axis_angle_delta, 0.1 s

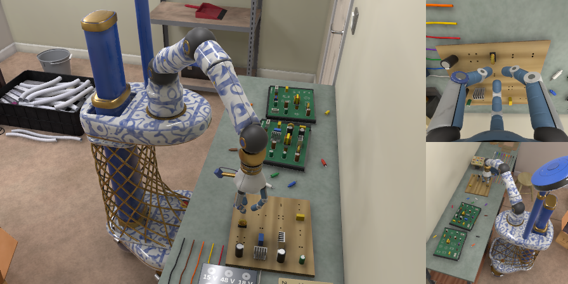R 446 -407 93, -1 0 -100, 48 88 0, 20, tips 0 -18 146, 16 9 146, -16 9 146. Base. Camera 517 -1204 940, -17 78 -61, 98 22 0

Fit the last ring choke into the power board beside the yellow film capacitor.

position: 0.0 -1.0 -1.2; rotation: -0.28 -0.02 0.96 1.7; gripper: 2.1; thumb: 0.0 0.0 0.0; index: -0.1 0.0 0.0; middle: 0.0 0.0 0.0
base: 0.0 0.0 0.0
